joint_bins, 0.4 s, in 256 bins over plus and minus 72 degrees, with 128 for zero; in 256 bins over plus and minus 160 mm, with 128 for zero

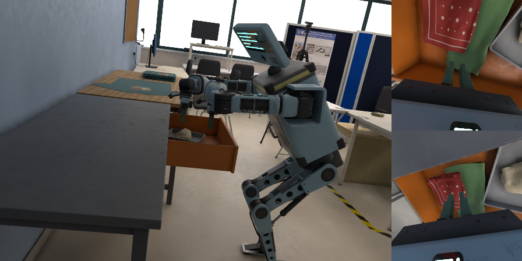R joints 113 38 -79 91 93 -78 52, 576 -139 169, 2 34 -94, -1 -94 -34, 14. L joints 117 -6 -88 87 83 -101 93, 420 -92 162, 1 15 -99, -1 -99 -15, 14. Torso joints 294. Base. Camera 640 1613 618, -8 -96 -27, -99 5 13

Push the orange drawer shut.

143 135 125 145 129 107 142 34 120 148 137 157 140 130 137 23 130 128 128 128
